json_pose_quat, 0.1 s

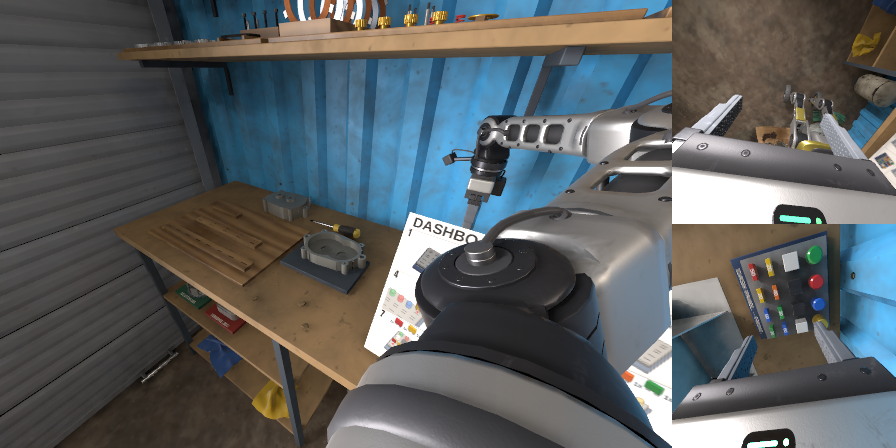R 86 -706 189, 0 1 -100, -1 -100 -1, 80. L 340 301 354, 0 0 -100, 0 -100 0, 110. Base. Head -58 32. Camera 87 -76 507, 45 -72 -53, -85 -53 0
{"right": {"position": [0.086, -0.706, 0.189], "rotation": [0.003, -1.000, 0.005, -0.001], "gripper": 0.080}, "left": {"position": [0.340, 0.301, 0.354], "rotation": [0.000, 1.000, 0.000, 0.000], "gripper": 0.110}, "base": [0.000, 0.000, 0.000], "head": [-1.013, 0.559]}

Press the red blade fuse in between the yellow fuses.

{"done": true}
